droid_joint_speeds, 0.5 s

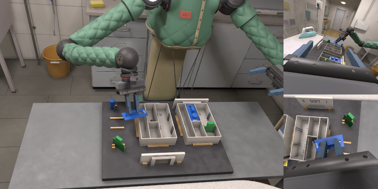R joints 32 57 -21 121 -123 86 21, 743 -395 117, 53 12 -84, 29 -96 5, 22. L joints 49 40 -35 109 115 -47 140, 781 77 293, 17 -98 -7, -99 -17 1, 110. Torso joints 655. Camera 1407 -528 825, -72 17 -67, 13 98 11

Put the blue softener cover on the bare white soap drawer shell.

[0.09, -0.16, -0.13, 0.11, -0.48, 0.39, 0.74, 1.00, 0.00, 0.00, 0.00, 0.00, 0.00, 0.00, 0.00, 0.00, 0.000]
